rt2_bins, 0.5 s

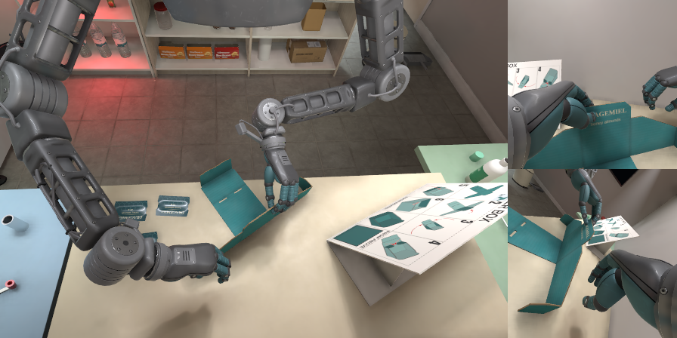R 547 -94 114, 20 20 -96, -19 97 16, 30, tips 15 25 124, 21 69 126, 4 69 125, -13 70 122. L 405 59 139, 57 -28 -78, -75 -58 -34, 0, tips 17 -56 119, 21 -68 124, 4 -66 125, -12 -65 122. Camera 660 -44 745, -51 10 -86, 9 99 7

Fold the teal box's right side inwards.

0 123 128 88 127 128 130 176 128 128 128 128 128 128 128 128 128 128 128 128 128 128 127 128 128 128 255 127 129 128 128 128 128 128 128 128 128 128 128
